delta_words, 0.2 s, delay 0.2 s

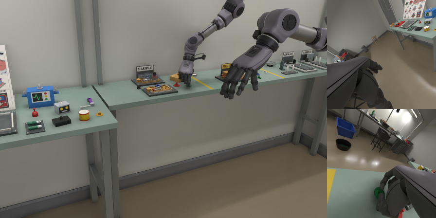R 155 575 1588, 0 100 0, -24 0 -97, 0, tips 15 35 108, 22 55 109, 5 44 67, -11 40 60, -27 38 54. L 242 315 845, 0 100 0, 90 0 44, 96, tips 15 12 123, 26 -105 124, 5 -106 125, -16 -106 122, -40 -102 103. Base. Camera 587, 1 41 91, 100 -3 0

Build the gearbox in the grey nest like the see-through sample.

R left 72 up 27 near 26 tipnear 1 cw 4 open 1t501503499i500496498m500500498r500501498l500501498 L right 0 B500500500
